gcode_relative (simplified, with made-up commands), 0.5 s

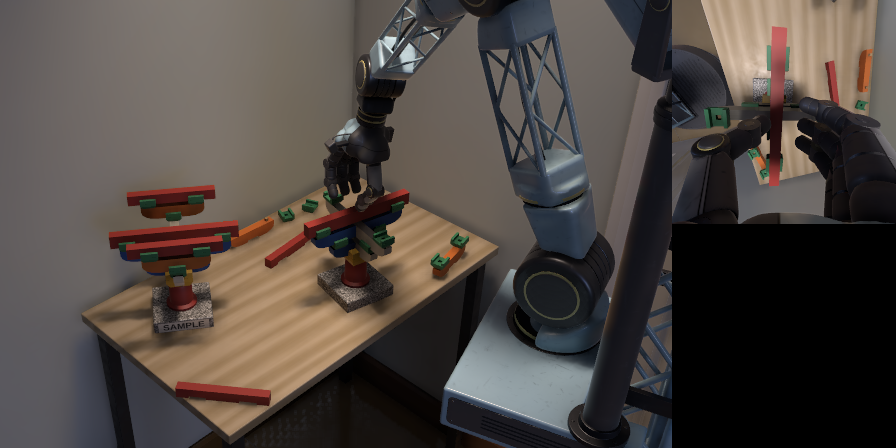R 549 -229 254, 16 5 -99, 86 -49 11, 36, tips 0 -30 176, 30 28 178, 0 29 178, -30 28 178. Camera -102 1186 1226, 36 -74 -56, -89 -45 1

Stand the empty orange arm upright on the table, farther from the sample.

G91 G1 X81.3 Y-48.5 Z6.8 A-3.2 B3.6 C26.7 S77.1
M100 (thumb) 0.0 -17.0 -0.1
M100 (index) 0.0 17.3 -0.1
M100 (middle) 0.0 17.7 -0.3
M100 (ring) 0.0 17.4 -0.1
